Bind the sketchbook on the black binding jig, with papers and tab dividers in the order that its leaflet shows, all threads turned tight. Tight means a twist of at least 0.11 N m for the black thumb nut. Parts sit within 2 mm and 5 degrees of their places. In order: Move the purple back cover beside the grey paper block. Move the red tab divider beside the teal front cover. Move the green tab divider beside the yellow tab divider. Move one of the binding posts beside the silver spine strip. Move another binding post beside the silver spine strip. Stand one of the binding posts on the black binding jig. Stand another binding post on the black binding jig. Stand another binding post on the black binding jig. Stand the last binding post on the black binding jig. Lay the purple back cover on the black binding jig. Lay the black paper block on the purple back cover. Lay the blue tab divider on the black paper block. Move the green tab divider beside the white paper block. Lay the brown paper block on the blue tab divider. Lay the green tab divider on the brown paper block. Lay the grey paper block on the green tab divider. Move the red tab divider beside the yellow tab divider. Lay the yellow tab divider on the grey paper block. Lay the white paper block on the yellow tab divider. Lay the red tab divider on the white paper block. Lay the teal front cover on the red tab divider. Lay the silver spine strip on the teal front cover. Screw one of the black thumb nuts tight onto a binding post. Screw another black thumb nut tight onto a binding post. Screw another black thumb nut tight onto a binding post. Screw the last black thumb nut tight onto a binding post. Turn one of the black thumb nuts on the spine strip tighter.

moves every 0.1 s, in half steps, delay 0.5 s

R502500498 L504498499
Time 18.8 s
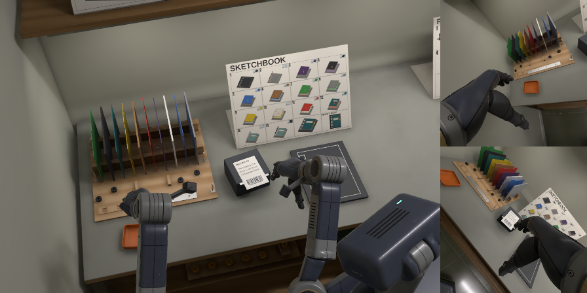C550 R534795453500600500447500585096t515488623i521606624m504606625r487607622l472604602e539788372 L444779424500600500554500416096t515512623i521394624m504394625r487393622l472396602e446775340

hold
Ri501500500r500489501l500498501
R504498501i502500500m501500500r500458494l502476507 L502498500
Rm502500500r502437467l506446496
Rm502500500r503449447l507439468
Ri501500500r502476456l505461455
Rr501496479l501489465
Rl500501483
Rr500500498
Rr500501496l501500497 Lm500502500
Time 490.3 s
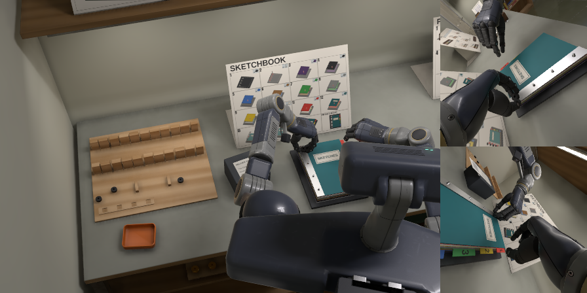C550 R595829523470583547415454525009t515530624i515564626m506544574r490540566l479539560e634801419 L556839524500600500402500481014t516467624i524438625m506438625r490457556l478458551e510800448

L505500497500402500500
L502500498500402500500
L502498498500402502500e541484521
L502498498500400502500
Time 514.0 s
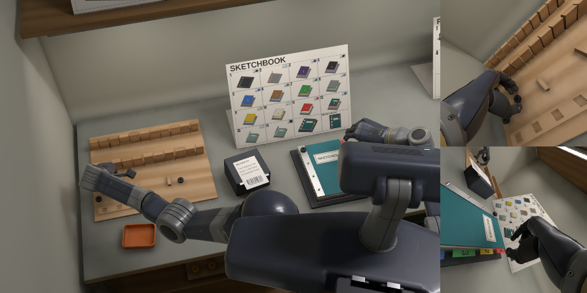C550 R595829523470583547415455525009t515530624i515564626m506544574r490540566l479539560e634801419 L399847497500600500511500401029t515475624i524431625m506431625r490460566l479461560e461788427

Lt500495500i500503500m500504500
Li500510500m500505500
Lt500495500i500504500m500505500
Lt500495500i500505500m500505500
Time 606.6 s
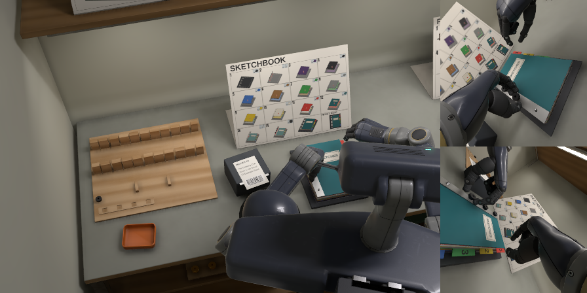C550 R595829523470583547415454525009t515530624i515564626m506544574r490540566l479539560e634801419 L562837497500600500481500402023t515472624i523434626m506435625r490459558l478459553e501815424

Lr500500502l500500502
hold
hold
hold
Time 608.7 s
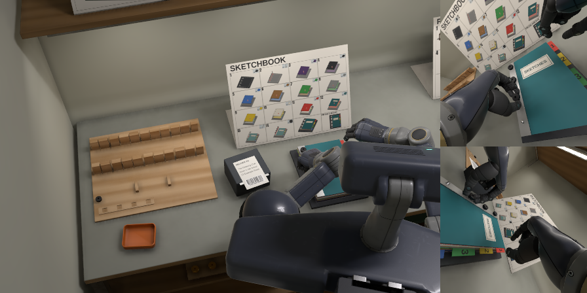C550 R595829523470583547415454525009t515530624i515564626m506544574r490540566l479539560e634801419 L562838497499600500528500404014t515468624i524439626m506439625r490460565l478461559e508814429

L498500498498610498500r500500497l500500498
L498498498498610500500m500505498l500500498
L498498498500610500500
L500498500498610500500t501489497r500499498l500499498
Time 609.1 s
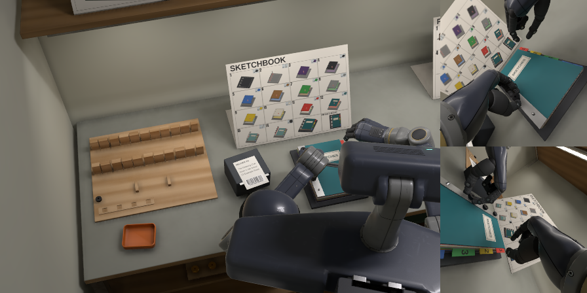C550 R595829523470583547415454525009t515530624i515564626m506544574r490540566l479539560e634801419 L562838497499600500460500409012t516467624i524439626m506440625r490460561l479460556e496814424

L500498500498610500500
L500498498498610500500
L500496498500602500500r499499499l500499499
L500496498500564500500
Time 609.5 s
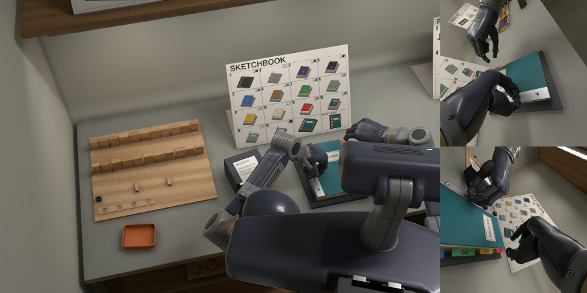C550 R595829523470583547415454525009t515530624i515564626m506544574r490540566l479539560e634801419 L562838498499600501405499468012t515467624i524440626m506440625r490460559l479460553e489804436

hold
L498496498500504500500r500498499
hold
hold
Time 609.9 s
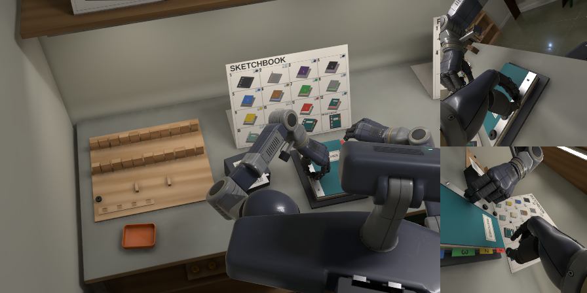C550 R595829523470583547415455525009t515530624i515564626m506544574r490540566l479539560e634801419 L562838498500600500412500548012t515467624i524440626m506440625r490459557l479459551e498790453

L500498498500494500500t501491497i499506498m500503499
L501498496500482500500t500497499i500502499m500501499r500501500e487504494
L499498496500450502500t500501500i500499500m500499500
L497498495500416500500t500502500i500498500m500498500
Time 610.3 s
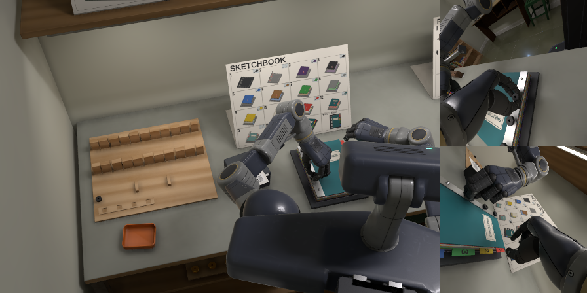C550 R595829523470583547415454525009t515530624i515564626m506544574r490540566l479539560e634801419 L562838498500600500423500564012t515467624i524440626m506440625r490457556l478458551e501788455

L499498496502402500500t501503500i500496500m500497500
L500498498502400500500t501503500e465556428
L500500498500398498500t500502500
L503500496500398498500
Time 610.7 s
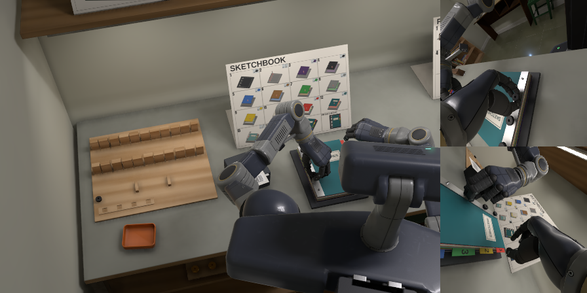C550 R595829523470583547415454525009t515530624i515564626m506544574r490540566l479539560e634801419 L562838498500600500416500555014t515468624i524440626m506440625r490457556l478458551e496791452

L503498496500400500500
L503498496500400500500
L503500496500400500500i499499500m500499500r500502503l501502502
L503500496500400502500r500502506l501502505
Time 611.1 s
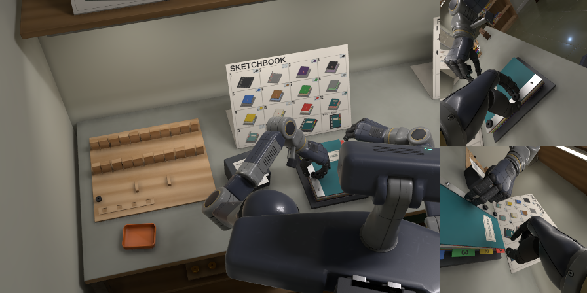C550 R595829523470583547415454525009t515530624i515564626m506544574r490540566l479539560e634801419 L561838498499600501401499484020t515471624i524436626m506436625r490458556l478458551e488804436

L503500496500398502500r500501505l500501504e549508512
L502500498500398502500r500500503l500501503
L500502498500398502500r500500502l500500503
L500500498502406502500r500500502l500500503
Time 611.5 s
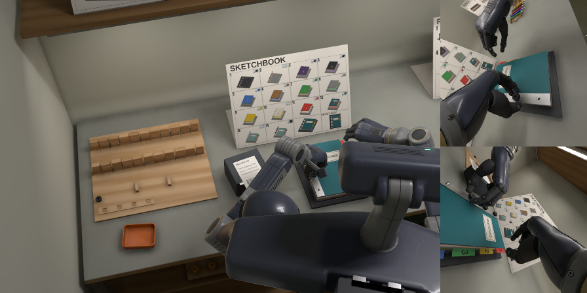C550 R595829523470583547415454525009t515530624i515564626m506544574r490540566l479539560e634801419 L562838498500600500440500420021t515471624i524435626m506436625r490458556l478458551e495813424

L503500496502442502500r500500502l500499503e538482538
L503500496500480502500r500500502l500500502
L498500498498496502500r500500502
Lr500500502
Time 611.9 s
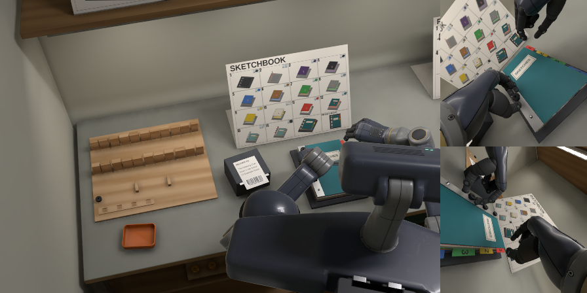C550 R595829523470583547415455525009t515530624i515564626m506544574r490540566l479539560e634801419 L562838498501600500512500401022t515472624i523434626m506435625r490459561l478461555e506814429

Lt500497501i500505500m500503501
L501500496500504500500t500496501i500506500m500504501
L501498496500510500500t500495500m500505500
L498498498500514500500t500497499i500502499m500501499l501500500
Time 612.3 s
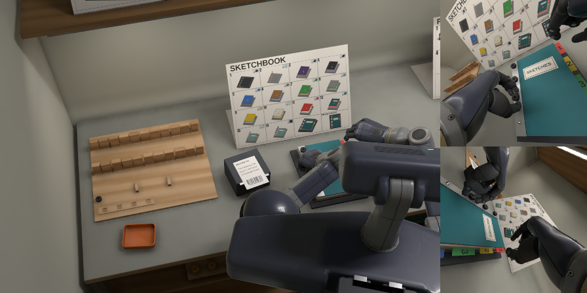C550 R595829523470583547415454525009t515530624i515564626m506544574r490540566l479539560e634801419 L562838498500600501546501411022t515472624i523434626m506435625r490459564l478460559e511812433

L498500498500518500500t501494497i500503498m500502498r500500499l501500499
L500498498500526500500t501492497i499504498m500503498r500500497l501500497
L500498498500538500500t500492498i499505499
L498498498500566500500i499505499m500504499r500500497
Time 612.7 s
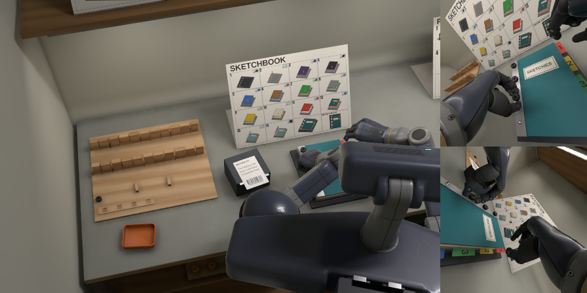C550 R595829523470583547415454525009t515530624i515564626m506544574r490540566l479539560e634801419 L562838497500600501544501410016t515469625i524438626m506438626r490459566l478461559e510812433

L498498498500594500500r500500497l500500498e447508465
L498498498500606500500t500491498l500500498
L498498498500610500500t500490497i499506498m500504498r500500497l500499498
L498498498500610500500t500489497i499507498m500505498r500500497l501499498e444470523
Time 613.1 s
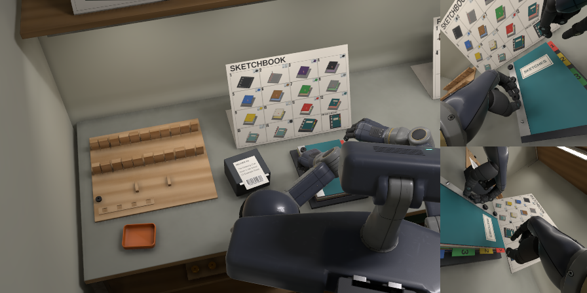C550 R595829523470583547415454525009t515530624i515564626m506544574r490540566l479539560e634801419 L562838497500600500528500404014t516467624i524439625m506439625r490460564l479461557e507813430

L498500498500610500500l500499498
L498500500498610498500r500499498l500499498
L498500500498610500500i499506498
L498498500498610500500
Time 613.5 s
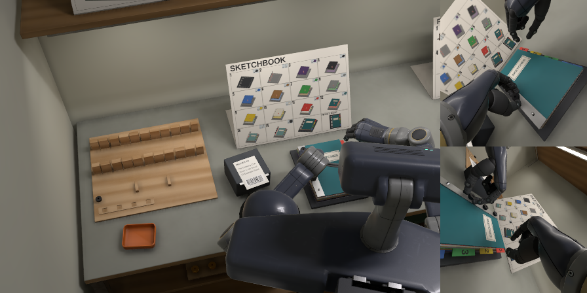C550 R595829523470583547415454525009t515530624i515564626m506544574r490540566l479539560e634801419 L562838497499600500460499408013t516467624i524439625m506439625r490460561l479460555e495813425

L500498498498610500500r499499499l500499499
L500498498498610500500
L500496498498602500500
L502496498498564498500t499490496r500499499
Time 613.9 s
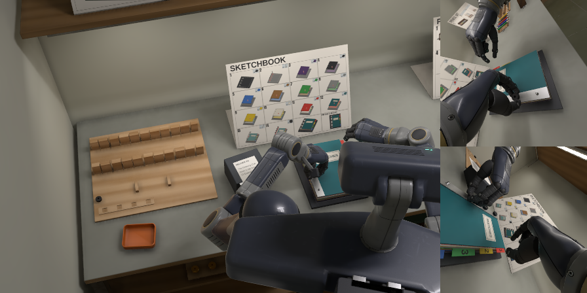C550 R595829523470583547415454525009t515530624i515564626m506544574r490540566l479539560e634801419 L562838498499600501405499468013t516467624i524439625m507439625r490459558l479459552e488803437

hold
hold
hold
hold
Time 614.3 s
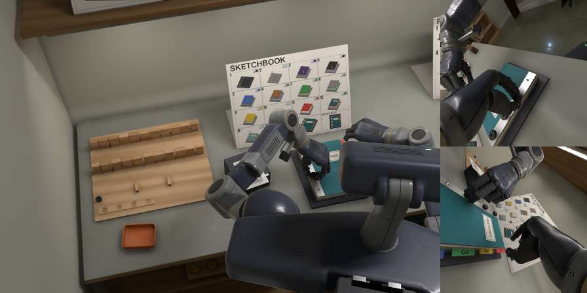C550 R595829523470583547415455525009t515530624i515564626m506544574r490540566l479539560e634801419 L562838498499600501412499548012t516467624i524439625m507439625r490458557l478458551e498789454

Lt500493499i499504499m500503499
L500496498
hold
hold
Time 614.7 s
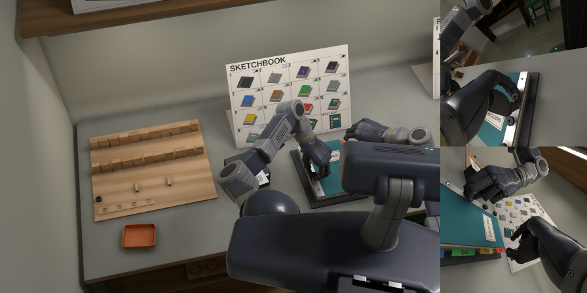C550 R595829523470583547415455525009t515530624i515564626m506544574r490540566l479539560e634801419 L562838498500600500423500563013t515467624i524440625m507439625r490457556l478458551e500788456

hold
L499496496502496500500t500496499i500502499m500502499
L499496496502484500500t500501500i500501500m500501500e485502494
L498498498500450500500t500502500i500498500m500498500
L499498496500416500500t500503500i500497500m500497500
L499498496500402500500t500503500i500496500m500496500
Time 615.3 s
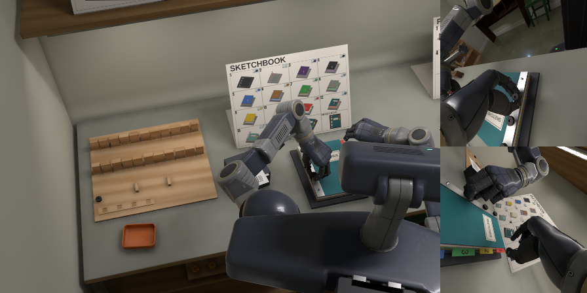C550 R595829523470583547415454525009t515530624i515564626m506544574r490540566l479539560e634801419 L562838498500600500423500563013t515467624i524439625m507439625r490457556l478458551e500788456

L501498496500400500500e463554429
L501498496500398500500
L503498496500398500500r500501501l500501501
L503498496500400498500r500503503l500500503
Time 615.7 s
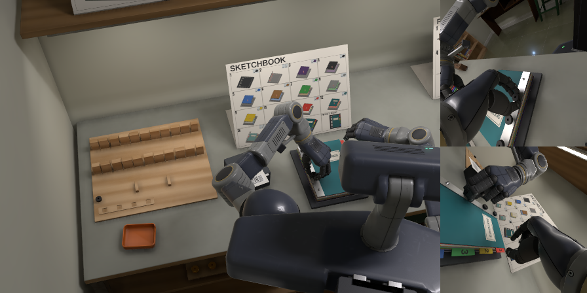C550 R595829523469583547415454525009t515530624i515564626m506544574r490540566l479539560e634801419 L562838498499600500409499540017t515469625i524438625m507437626r490457556l478458551e493794448

L503500496502400500500r500502506l500501504
L503500496502400500500l501502506
L503500496500400500500r500500503
L502500498500398502500r500500502l500501502e552508514
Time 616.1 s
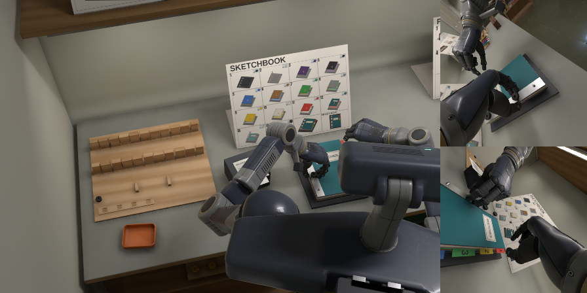C550 R595829523470583547415454525009t515530624i515564626m506544574r490540566l479539560e634801419 L561838498499600500406499465022t514472625i524435625m507434626r490457556l478458551e487805433

L502502498500398502500r500500502l500500502
L500502500500398502500r500500502
L501502496500406502500r500500502
L503500496500442502500r500500502l501501501e540482539
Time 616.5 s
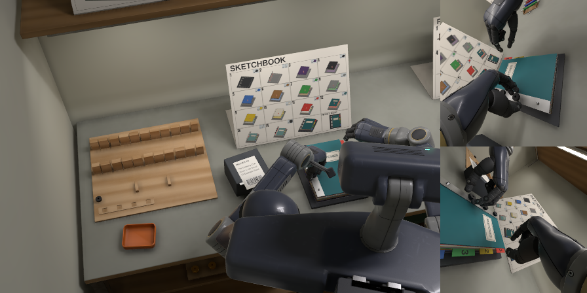C550 R595829523470583547415455525009t515530624i515564626m506544574r490540566l479539560e634801419 L562837497501600500456501410023t514472625i524435625m507434626r490460562l478460556e496814424

L501500496500480502500
hold
L499500496498500502500
hold
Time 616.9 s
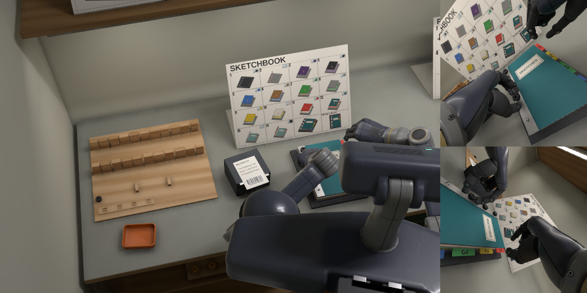C550 R595829523470583547415455525009t515530624i515564626m506544574r490540566l479539560e634801419 L562838498501600501530500405023t514472625i524435625m507434626r490460564l478460559e509812432

hold
hold
hold
hold
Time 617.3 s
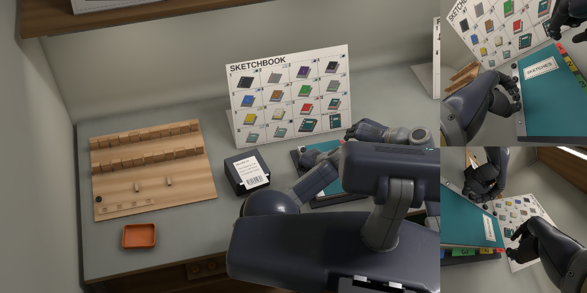C550 R595829523470583547415454525009t515530624i515564626m506544574r490540566l479539560e634801419 L562838497500600501546501411023t514472625i524435625m507434626r490460566l479461560e510811434

L498500500
hold
hold
hold
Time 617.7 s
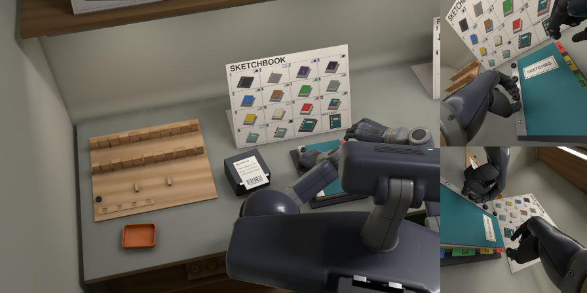C550 R595829523470583547415454525009t515530624i515564626m506544574r490540566l479539560e634801419 L562838497500600500546500411023t514472625i524435625m507434626r490460566l479461560e511811434

L500498498500504500500t501494500i500505500m500506500
L500498498500508500500
L498498498500512500500i500505500m500506500
L498500498500518500500t500495499i499502499m499502499l500500499
L499500496500526500500t501490497i499504499m499503498r500499498l500500498
L500500498500538500500t501488496i499505498m499504497r500500497l501500497
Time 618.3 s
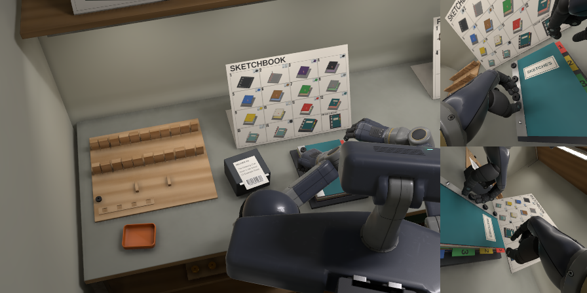C550 R595829523470583547415454525009t515530624i515564626m506544574r490540566l479539560e634801419 L562838498500600500545500411021t515471625i524436626m507435626r490460566l479461560e510811434

L498500498500566500500t500490497
L498500498500594500500t500490496i499507497r500500497l501499497e443508465
L498498498500606498500t500489497r500500497
L498498498500610498500l500500498
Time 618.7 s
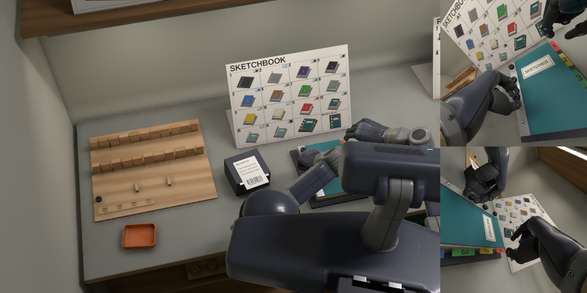C550 R595829523470583547415454525009t515530624i515564626m506544574r490540566l479539560e634801419 L562838497499600500532500405014t515467625i524438626m506439625r490460565l479461559e508812432

L498498500500610500500r500500497l500500498
L498498500500610500500e448452548
L498498500498610500500t499489496r500499497l500499498
L498498500498610500500
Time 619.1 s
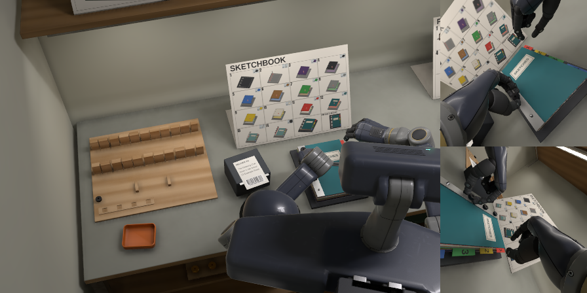C550 R595829523470583547415454525009t515530624i515564626m506544574r490540566l479539560e634801419 L562838497499600500469500405012t516466624i524438625m506440624r490460561l479460555e497813425

L500498498498610498500
L500498498498610498500t500490497r499499499l500499499
L500496498498610500500
L502496498500602500500
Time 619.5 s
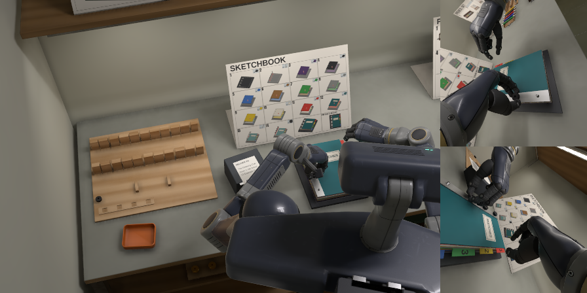C550 R595829523470583547415454525009t515530624i515564626m506544574r490540566l479539560e634801419 L561838498498600500409499459012t515466624i524438625m506439625r490460559l479460553e487804434

L502496498500562498500r500499499l500499499
L500496498500522500500
L499496496500504500500
hold
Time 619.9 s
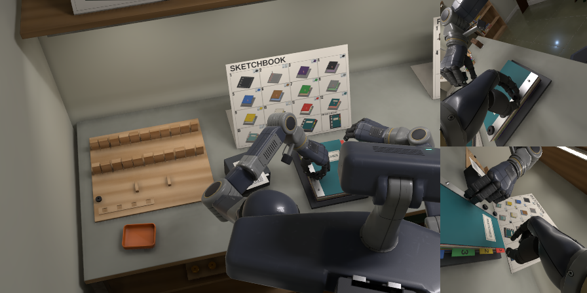C550 R595829523470583547415455525009t515530624i515564626m506544574r490540566l479539560e634801419 L561838498499600500408499540012t514466624i524438625m506439625r490459557l478459552e493792451

hold
hold
hold
hold
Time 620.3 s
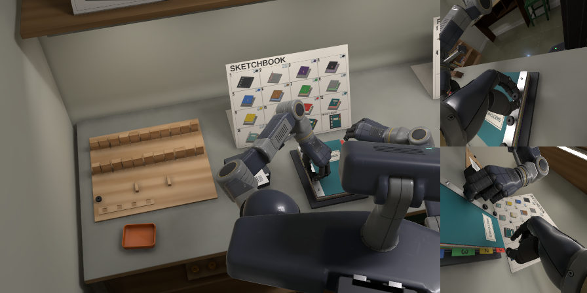C550 R595829523470583547415455525009t515530624i515564626m506544574r490540566l479539560e634801419 L562838498500600500423500564012t514466624i524439625m506439625r490458556l478458551e500787456

hold
L501496496500494500500t501495498i499503499m500502499
L501496496500482500500t501500500i500501500m500501500e487502494
L501496496500450500500t500501500i500498500m500498500
L499496496500418500500t500502500i500497500m500497500
L499498496500402500500t500502500i500497500
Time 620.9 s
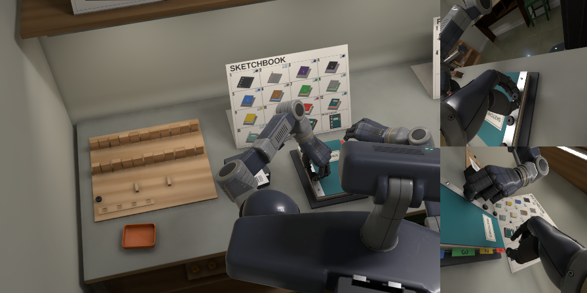C550 R595829523470583547415454525009t515530624i515564626m506544574r490540566l479539560e634801419 L562838498500600500423500564012t514466624i524439625m506439625r490458556l478458551e499787456

L499498496502398500500e458552431
L501498496502400500500i500501500
L503498496500400498500i500501500
L503500496500400498500
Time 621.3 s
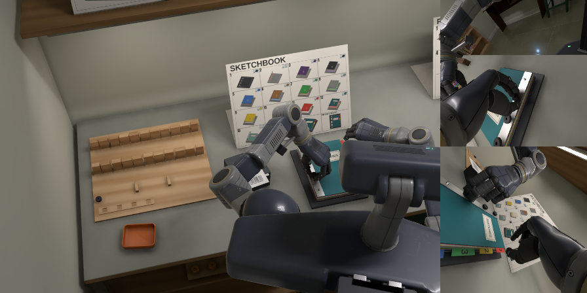C550 R595829523469583547415454525009t515530624i515564626m506544574r490540566l479539560e634801419 L562838498499600500405499532016t514468624i524437625m506437625r490458556l478458551e492793449

L502500498500398500500
L502500498500398500500
L502500498500400500500
L501500496500400502500t501501500r500501502l500501502e555512511
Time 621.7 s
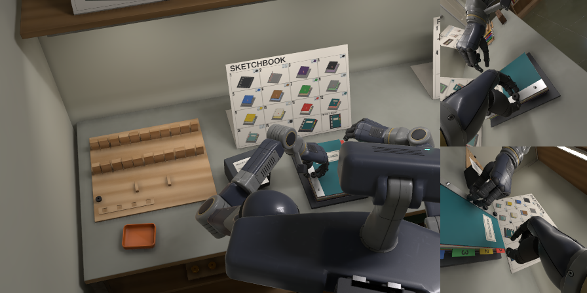C550 R595829523470583547415454525009t515530624i515564626m506544574r490540566l479539560e634801419 L561838497500600500410500457019t514470624i524436625m506435625r490458556l478458551e486804433

L501500496500398502500t501502500i500499500r500501504
L500502498500398502500m501499500l501502506
L502502498500406502500r500501506e565480553
L502500498500440502500i500499500l500500503
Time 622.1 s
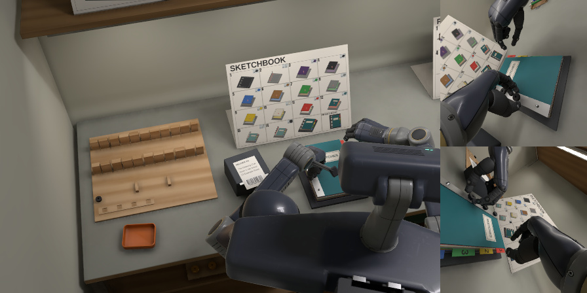C550 R595829523470583547415455525009t515530624i515564626m506544574r490540566l479539560e634801419 L562837497501600500465501407019t514470624i524436625m506435625r490458556l478458551e495813425

Lr500501505l500500502
Lr500500502l500501502
L499500496500500502500r500500502l501501502
hold
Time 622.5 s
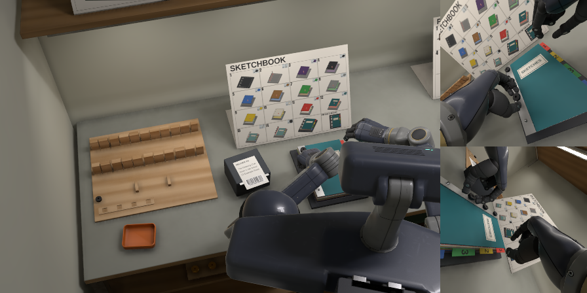C550 R595829523470583547415455525009t515530624i515564626m506544574r490540566l479539560e634801419 L562838497501600501537500407021t515471624i524435625m506435625r490459561l479460556e508811433

Lt500496500i500503500m500503500
L500498500500504500500i500504500m500504500l500500501
L498498498500508500500t500496500m500504500
L498500498500514500500t500497500i499504500m500504500
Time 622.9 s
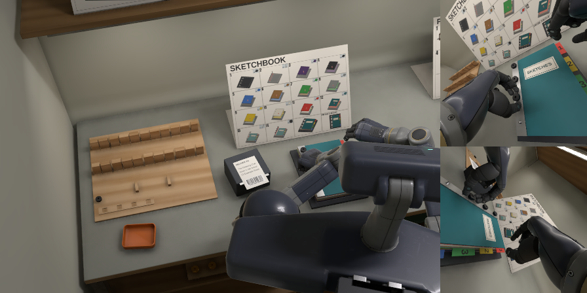C550 R595829523470583547415454525009t515530624i515564626m506544574r490540566l479539560e634801419 L562838497500600501546501411022t515471624i524435625m506434625r490460565l478461559e510811435

L500500498500518500500t501497499i499500500m500501500r500500499l500500499
L498500498500526500500t501492497i499502499m500502498r500500497l500500497
L498500498500538500500t501488496i499504498m499504498l501500497
L498500498498566500500r500500497e456508473
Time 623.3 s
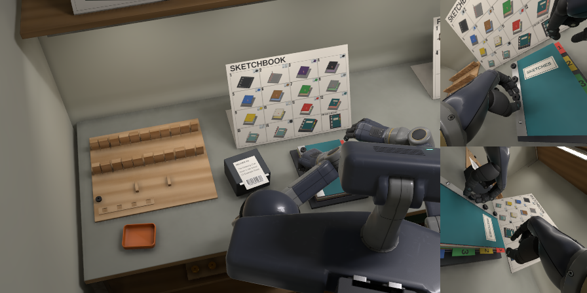C550 R595829523470583547415454525009t515530624i515564626m506544574r490540566l479539560e634801419 L562838497500600501544501410016t515468624i524438625m506438625r490460566l479461560e509811434

L498498498498594500500i499506498r500500497l501499498
L498498498500608500500t499491497l501499498e437496476
L498498498502610500500r500500497l500500498
L498498498500610500500r500500497l500500498
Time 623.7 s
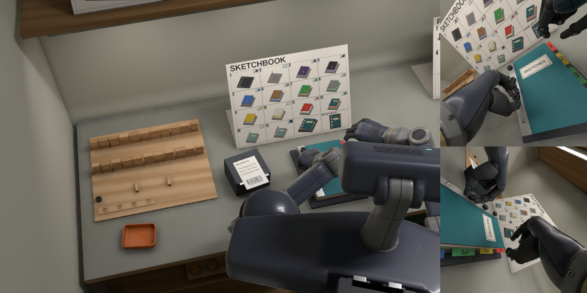C550 R595829523470583547415454525009t515530624i515564626m506544574r490540566l479539560e634801419 L562838497500600501524501403013t516466623i524438625m506438624r490460564l479461557e505812431

L498498500498610500500
L498500500498610498500m501505498r500499497l500499498
L498500500498610498500
L498498500498610500500
